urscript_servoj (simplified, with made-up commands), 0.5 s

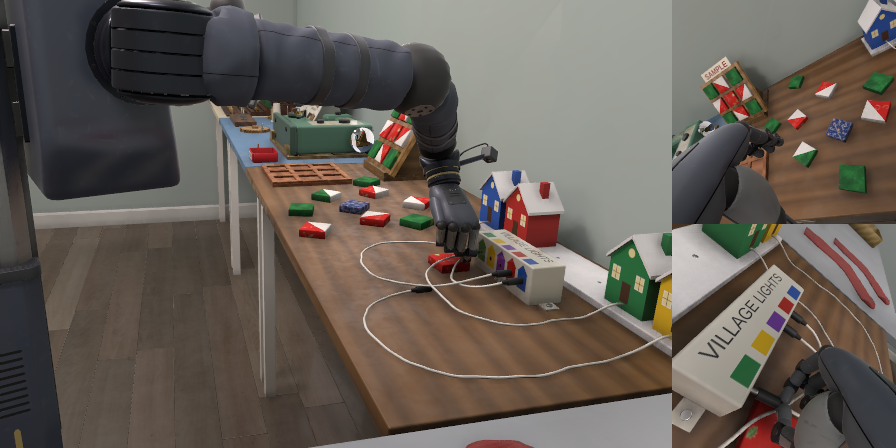R joints 86 8 -117 54 -92 94 -24, 604 -160 24, 4 6 -100, -32 -94 -7, 0, tips 17 37 106, 19 52 108, 6 45 63, -10 43 56, -22 41 51. L joints 40 58 -14 118 58 -97 31, 506 343 256, 0 0 -100, -100 0 0, 96, tips 15 12 123, 21 -106 124, 4 -106 125, -13 -107 122, -28 -104 102. Torso joints 686. Camera -151 -888 412, 53 79 -30, 83 -55 2
right: servoj([1.4940, 0.1345, -2.0480, 0.9390, -1.5974, 1.6489, -0.4121])
right: rq_move(255)
right: set_thumb([0.017, 0.037, 0.106])
right: set_index([0.019, 0.052, 0.108])
right: set_middle([0.006, 0.045, 0.063])
right: set_ring([-0.010, 0.043, 0.056])
right: set_little([-0.022, 0.041, 0.051])
left: servoj([0.7065, 1.0151, -0.2362, 2.0657, 1.0079, -1.6992, 0.5433])
left: rq_move(0)
left: set_thumb([0.015, 0.012, 0.123])
left: set_index([0.021, -0.106, 0.124])
left: set_middle([0.004, -0.106, 0.125])
left: set_ring([-0.013, -0.107, 0.122])
left: set_little([-0.028, -0.104, 0.102])
set_torso([0.686])

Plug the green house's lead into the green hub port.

right: servoj([1.4830, 0.1059, -2.0473, 0.8655, -1.5982, 1.6492, -0.4557])
right: set_thumb([0.020, 0.058, 0.092])
right: set_index([0.023, 0.033, 0.093])
right: set_ring([-0.011, 0.044, 0.055])
right: set_little([-0.021, 0.041, 0.052])
left: servoj([0.7075, 1.0140, -0.2377, 2.0635, 1.0070, -1.6988, 0.5423])
